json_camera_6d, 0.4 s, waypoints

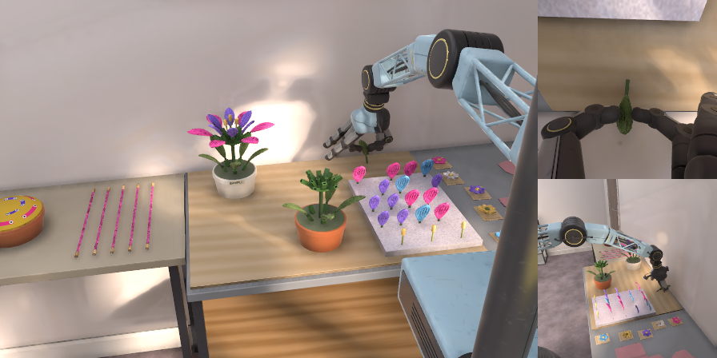R 303 -93 1711, -3 69 72, -99 6 -10, 15, tips 0 -23 157, 30 119 162, 0 16 160, -30 114 166. Camera 864, -3 -86 -51
{"arm": {"position": [0.303, -0.093, 1.711], "rotation": [0.109, 0.721, -0.684, -0.993, 0.057, -0.099], "gripper": 0.015, "thumb": [0.000, -0.023, 0.157], "index": [0.030, 0.119, 0.162], "middle": [0.000, 0.016, 0.160], "ring": [-0.030, 0.114, 0.166]}}

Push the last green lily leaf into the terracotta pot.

{"arm": {"position": [0.303, -0.099, 1.702], "rotation": [0.110, 0.717, -0.688, -0.993, 0.057, -0.099], "gripper": 0.012, "thumb": [0.000, -0.021, 0.157], "index": [0.030, 0.120, 0.162], "middle": [0.000, 0.014, 0.160], "ring": [-0.030, 0.119, 0.161]}}
